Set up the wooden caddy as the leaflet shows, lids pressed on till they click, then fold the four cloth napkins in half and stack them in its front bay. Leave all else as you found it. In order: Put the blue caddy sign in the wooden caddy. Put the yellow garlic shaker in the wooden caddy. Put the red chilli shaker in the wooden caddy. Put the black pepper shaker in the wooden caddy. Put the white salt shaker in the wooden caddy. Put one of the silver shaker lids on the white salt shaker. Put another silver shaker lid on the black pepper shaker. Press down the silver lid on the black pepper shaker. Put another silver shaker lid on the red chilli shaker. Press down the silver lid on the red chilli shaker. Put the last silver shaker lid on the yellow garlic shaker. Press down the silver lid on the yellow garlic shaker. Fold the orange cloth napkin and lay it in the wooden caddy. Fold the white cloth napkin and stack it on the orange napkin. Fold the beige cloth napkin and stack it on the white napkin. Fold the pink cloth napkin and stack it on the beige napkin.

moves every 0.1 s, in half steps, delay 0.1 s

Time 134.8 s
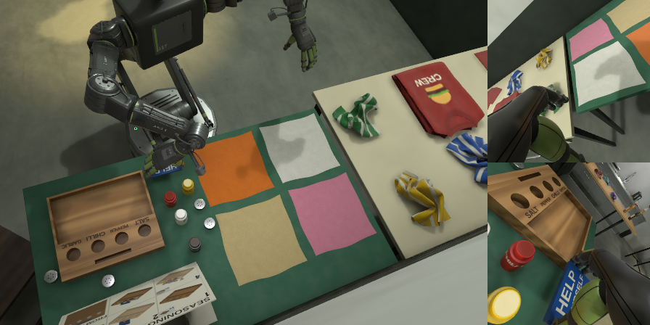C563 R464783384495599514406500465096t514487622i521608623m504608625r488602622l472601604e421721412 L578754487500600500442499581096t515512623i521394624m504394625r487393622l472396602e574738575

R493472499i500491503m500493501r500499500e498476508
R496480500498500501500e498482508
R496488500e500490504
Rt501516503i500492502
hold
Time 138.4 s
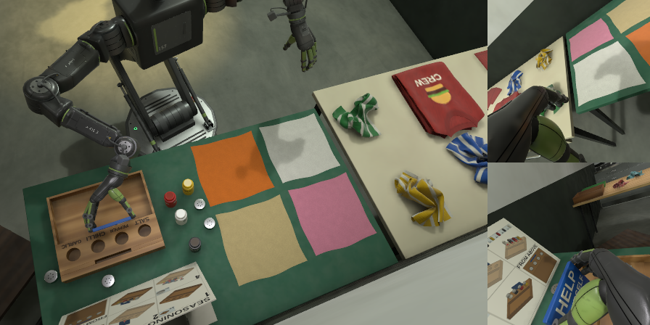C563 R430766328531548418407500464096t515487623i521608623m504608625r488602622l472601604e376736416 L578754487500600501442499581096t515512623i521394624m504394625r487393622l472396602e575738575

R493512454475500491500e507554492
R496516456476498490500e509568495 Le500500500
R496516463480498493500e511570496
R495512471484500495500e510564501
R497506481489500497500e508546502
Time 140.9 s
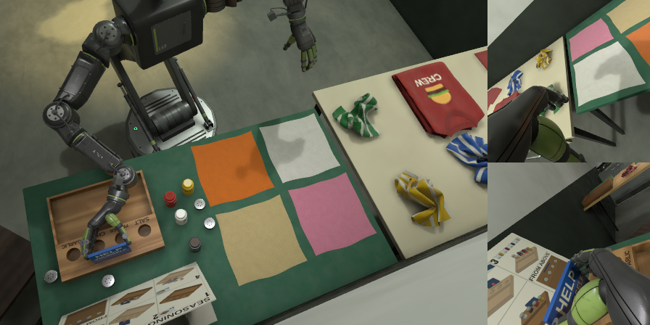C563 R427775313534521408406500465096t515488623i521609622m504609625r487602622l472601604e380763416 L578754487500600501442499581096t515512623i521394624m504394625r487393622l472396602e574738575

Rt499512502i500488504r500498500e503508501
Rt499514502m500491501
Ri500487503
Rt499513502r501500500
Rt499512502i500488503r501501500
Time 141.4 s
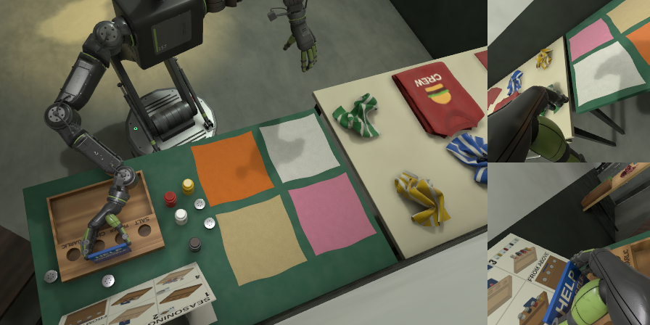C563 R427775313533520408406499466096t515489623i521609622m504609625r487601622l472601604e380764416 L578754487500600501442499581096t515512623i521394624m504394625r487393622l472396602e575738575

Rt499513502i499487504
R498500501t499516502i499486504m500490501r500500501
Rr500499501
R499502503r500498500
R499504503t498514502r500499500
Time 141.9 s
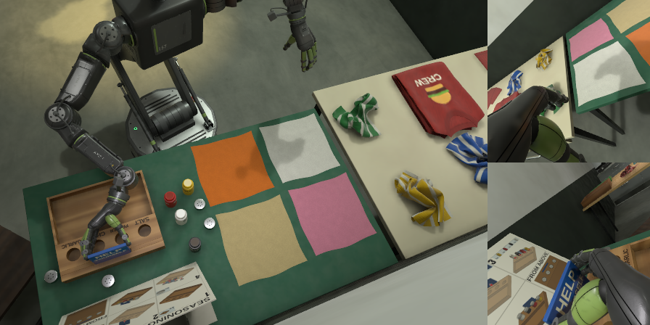C563 R427776313533520408406499466096t515489623i521609622m504609625r488601622l472601604e380764416 L578754487500600501442499581096t515512623i521394624m504394625r487393622l472396602e575738575

R499504503
R499504503e501508502
R498506501e500512504
R498498501
hold
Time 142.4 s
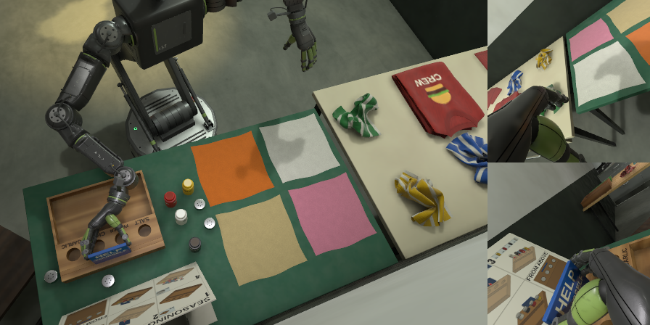C563 R427776313533520408406499466096t516489623i521609622m504609625r488601622l472601604e380766417 L578754487500600500442499581096t515512623i521394624m504394625r487393622l472396602e574738575

hold
hold
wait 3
R500496500502500499500
R500494500504498500500
R498494501504498500500
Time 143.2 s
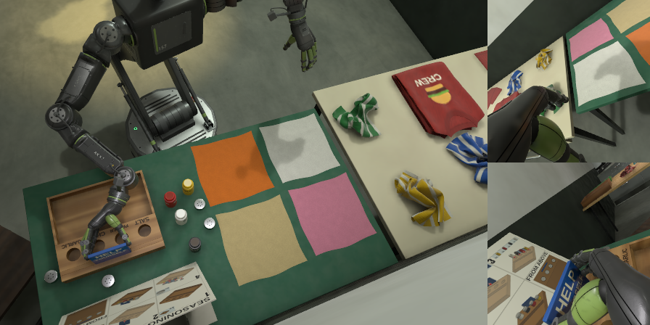C563 R427776313534521408406500466096t515489623i521609622m504609624r488601622l472601604e380765417 L578754487500600501442499581096t515512623i521394624m504394625r487393622l472396602e574738575

R498496501504500500500e501508502
Rt498514502i500485504
hold
hold
R501500502
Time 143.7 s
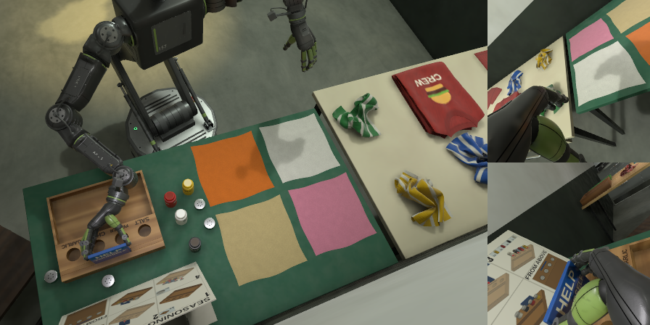C563 R427776313534524409406500465096t515489623i521609622m504609624r488601622l472601604e380766417 L578754487500600501442499581096t515512623i521394624m504394625r487393622l472396602e575738575

Re504512503
R499502503
R499504503
R498504501e504514503
R500498500e500500500
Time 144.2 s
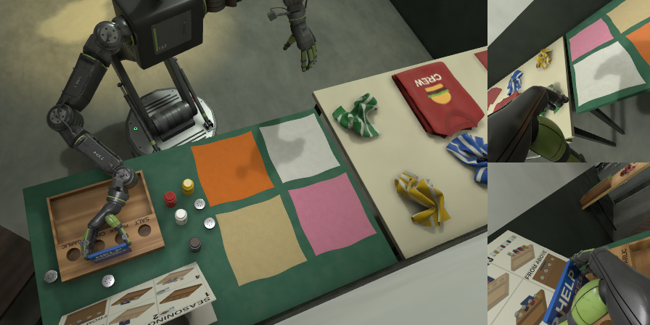C563 R427776313534523409406500465096t515489623i522609622m505609624r488601622l472601604e381769417 L578754487500600500442500581096t515512623i521394624m504394625r487393622l472396602e575738575

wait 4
Rt499513502i499484504r501499500
hold
R500498500500500500500
R501496502499500503500e502510504
R502498504e505512502
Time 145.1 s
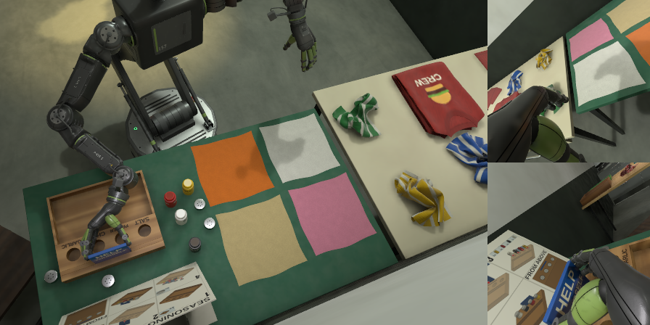C563 R427776313534524409406499465096t515488623i521609622m504608624r488600622l472601604e381769417 L578754487500600501442499581096t515512623i521394624m504394625r487393622l472396602e575738575

R502500504499500503500e505510502
R504500503498500505500e505512502
R504500503e505512502
R504502503499500503500e505510502
R505502502499500503500e506512503
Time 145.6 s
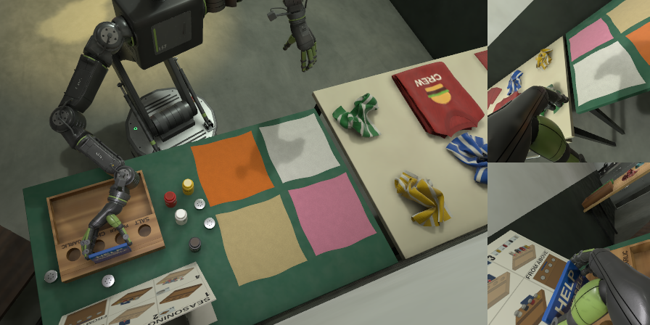C563 R427776313533524409406496465096t517488623i521609622m504608624r488600622l472601604e382771418 L578754487500600501442499581096t515512623i521394624m504394625r487393622l472396602e575738575

Re506514503
R504502503t495514502r500501500
Re503512505
R501504502500500500500
R498506501501500497500e503512505
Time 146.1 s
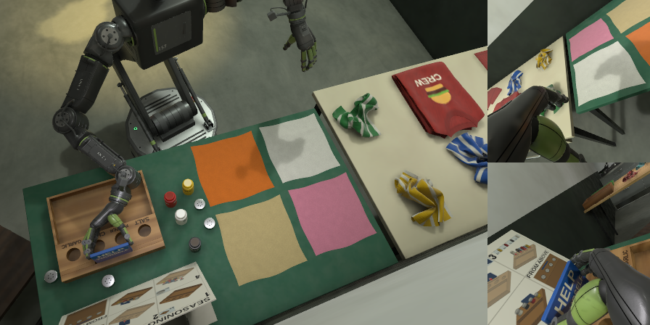C563 R428776314533524409406496466096t518488623i521609622m504608625r488600622l472601604e383774419 L578754487500600500442499581096t515512623i521394624m504394625r487393622l472396602e574738575

R497506499e503514505
R497506499501500497500t493514502r501500500e503514505
R498498501500500500500e500500500
R500498500502500499500e499494498
hold
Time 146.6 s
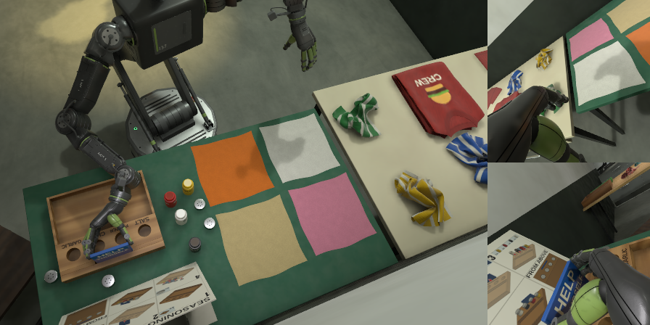C563 R428776313533524409406498465096t516488623i521608622m504608625r489601622l472601604e384775419 L578754487500600500442500581096t515512623i521394624m504394625r487393622l472396602e575738575

R500500500500500500500
hold
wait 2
R498498501502500499500
R498494501506500499500
R496492497509500500500
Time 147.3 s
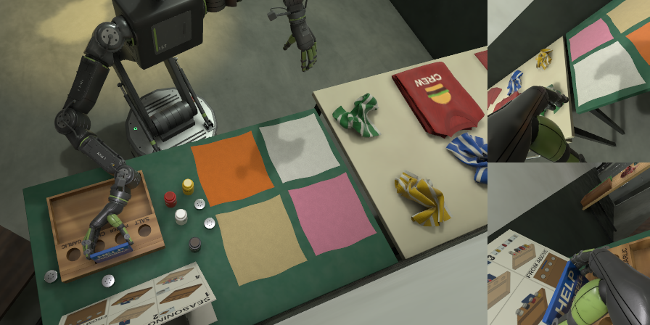C563 R428776313534526409406500465096t514488623i521608622m504608625r489601622l472601604e384775419 L578754487500600501442499581096t515512623i521394624m504394625r487393622l472396602e574738575

R495492496512500500500t496515502i500484504r499499500
R494492494514500501500
R495492496514500501500t499515503
R497494499510500501500
R498496501
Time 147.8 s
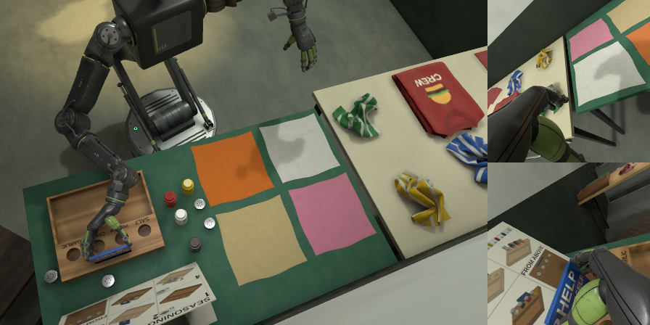C563 R427776312533536413406503465096t512487622i521607623m504607625r488600622l472601604e385773417 L578754487500600501442499581096t515512623i521394624m504394625r487393622l472396602e574738575

R498498501t502517503i500486504r500501500
R498500501
hold
R499502503t501515503
hold
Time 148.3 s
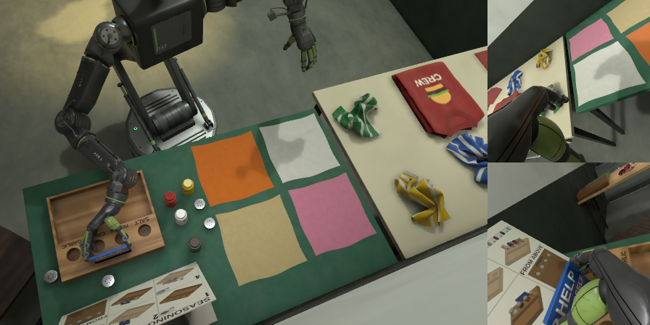C563 R427776312533536413406503465096t515487622i522608623m505608625r488601622l472601604e385773417 L578754487500600501442499581096t515512623i521394624m504394625r487393622l472396602e574738575

R501504502t501514503i499486504m499492502r499500500
R498498501
R498496501
Rt501514503i498488503r500499500
hold
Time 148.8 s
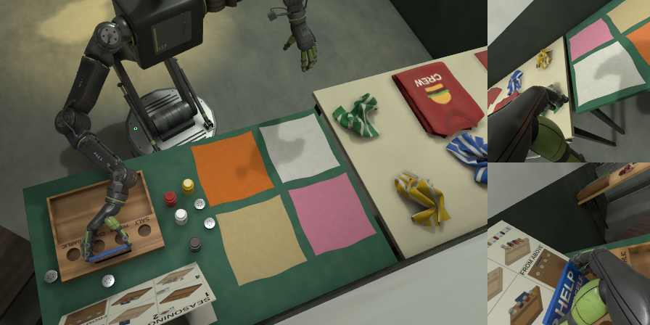C563 R427776312533536413406503465096t515487622i522607623m504607625r487601622l472601604e385773417 L578754487500600501442499581096t515512623i521394624m504394625r487393622l472396602e574738575

hold
hold
R501498502t501512503i499489503m499494501r500501500
R502498499
Rt501511503i499490503
R502500499m500495500
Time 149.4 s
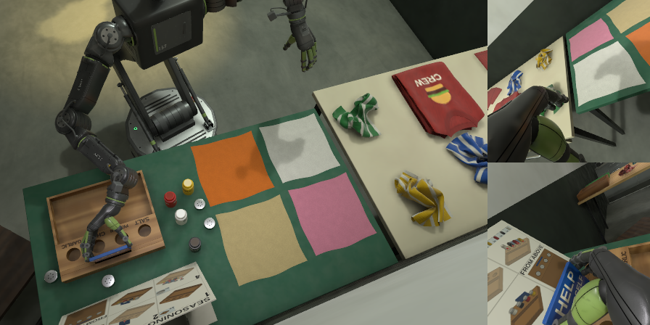C563 R427776312533536413406503465096t515485622i522607624m504607626r487601622l472601604e385773417 L578754487500600501442499581096t515512623i521394624m504394625r487393622l472396602e574738575

Rt501512503i499491502
R501498497i498492502
hold
R499500498
R499500498t501513503r501499500
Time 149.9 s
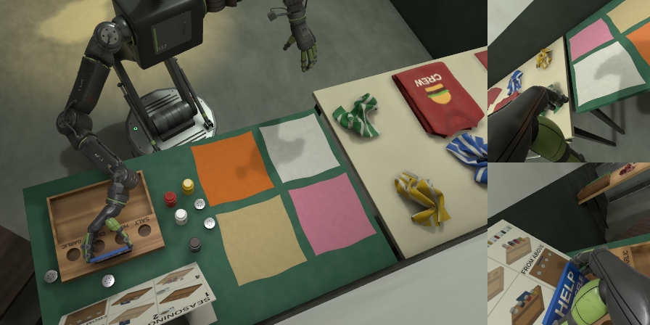C563 R428776311533536413406503465096t516486622i521607623m504607625r487601622l472601604e386773417 L578754487500600501442499581096t515512623i521394624m504394625r487393622l472396602e574738575

hold
hold
R499500498
hold
hold
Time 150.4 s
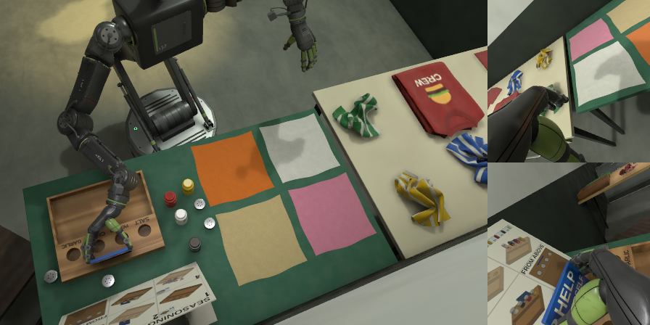C563 R428777310533536413406503465096t517486622i520607623m504607625r488601622l472601604e387773417 L578754487500600501442499581096t515512623i521394624m504394625r487393622l472396602e575738575

Rt498512503i500490503
R498496501496500497500
R496498502
R496500502497498499500
R496500502t499518505i500488504m500491501r500497501l500497502
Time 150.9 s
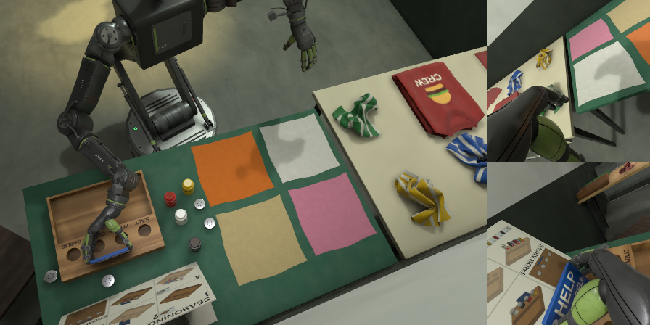C563 R427777310534534412406503465096t516485622i521606624m504606625r488600622l472601604e386773417 L578754487500600501442499581096t515512623i521394624m504394625r487393622l472396602e574738575

R496500502497500499500
R496500500t498521505i500487504
R496500502497500499500t498523505i499487503m500492500r500499500
Rt500492498i500506498m500503499r500505499l500504498
R499498503497500499500t501487497i500509498m500504500
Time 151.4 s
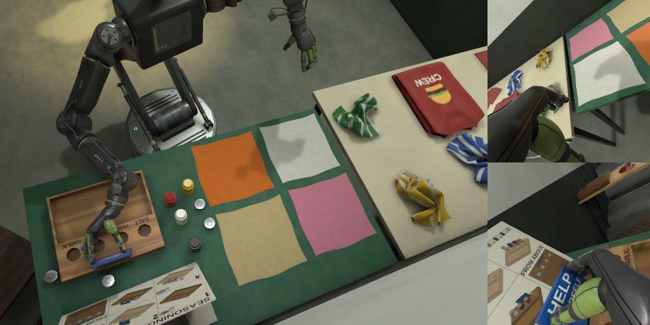C563 R427777310534532412406503465085t514499626i521598626m504600625r488601622l472599605e385774418 L578754487500600501442499581096t515512623i521394624m504394625r487393622l472396602e574738575

R498496501500500500500m500504500l500504498
hold
hold
hold
hold
R501498502
